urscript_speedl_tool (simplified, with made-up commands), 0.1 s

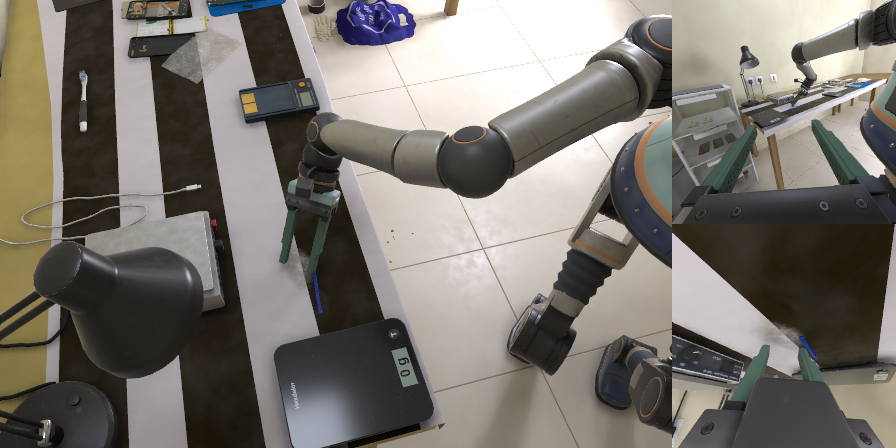R -71 815 471, -24 77 -59, 93 -1 -38, 42. L 535 637 200, -94 7 34, 34 3 94, 80. Camera 842, -1 83 56, 100 1 0

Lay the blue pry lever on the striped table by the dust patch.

right: speedl(in_tool([-0.012, 0.067, 0.029, 0.09, -0.01, 0.09]), a=5)
right: rq_move(123)
left: speedl(in_tool([0.000, 0.000, 0.000, 0.00, 0.00, 0.00]), a=5)
left: rq_move(0)
